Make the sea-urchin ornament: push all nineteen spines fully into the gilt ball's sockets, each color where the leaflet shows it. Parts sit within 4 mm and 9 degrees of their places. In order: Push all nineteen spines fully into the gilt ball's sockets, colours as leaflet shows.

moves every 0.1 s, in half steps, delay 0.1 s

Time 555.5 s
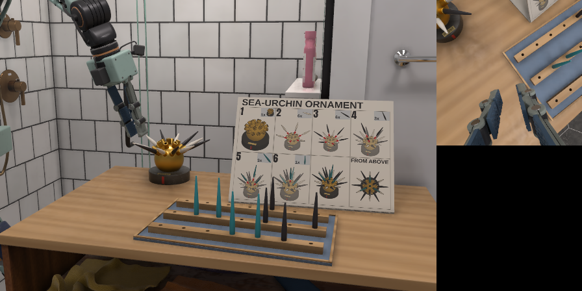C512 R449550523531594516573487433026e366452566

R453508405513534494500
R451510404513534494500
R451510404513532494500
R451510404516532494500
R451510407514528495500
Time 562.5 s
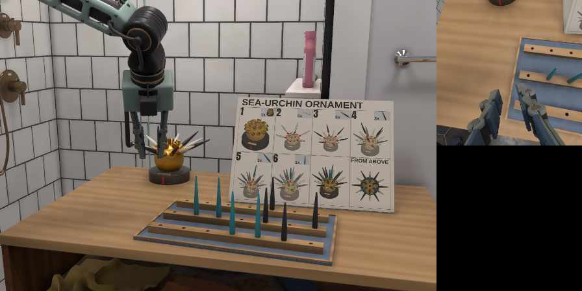C512 R465555495494587549599500512026e387463456

hold
hold
B500498500
B501494500
B502488500
B503484499
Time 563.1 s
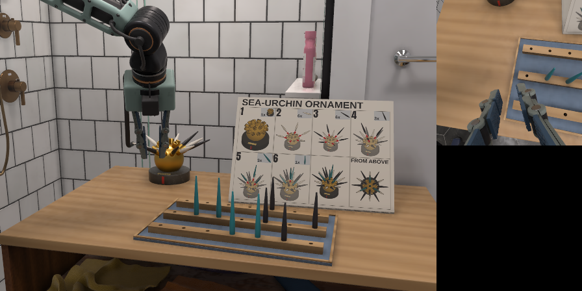C512 R467554495495587549599499512026e389463456

B503480499
B504476499
B504472499
B505469499
B505467499
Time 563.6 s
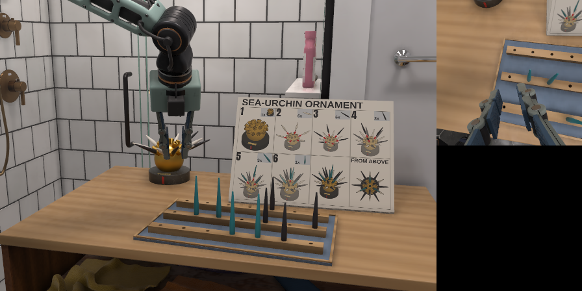C512 R481555494495587550599500512026e403463455

B506464499
B506463499
B506462499
B505462499
B505463499
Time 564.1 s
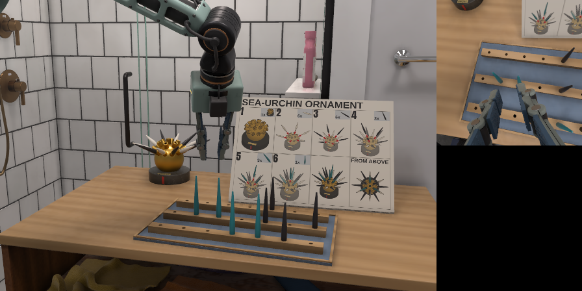C512 R502555492495587550599500511026e424463453

B506465499
B506467499
B505469499
B504472499
B504476499
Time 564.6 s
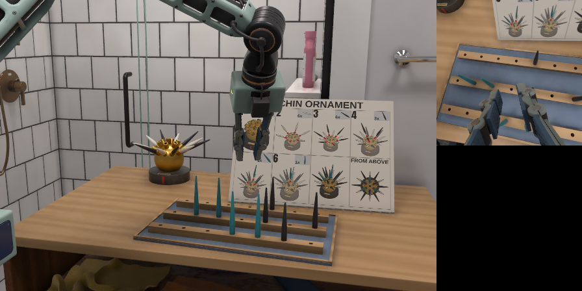C512 R520555490495587550599500511026e442463452

B503479499
B502483499
B502488500
B501493500
hold
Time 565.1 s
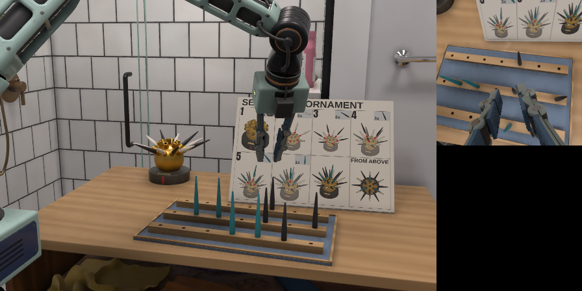C512 R528555490495587550599500511026e450463451

hold
hold
hold
hold
R500510492
R501526486
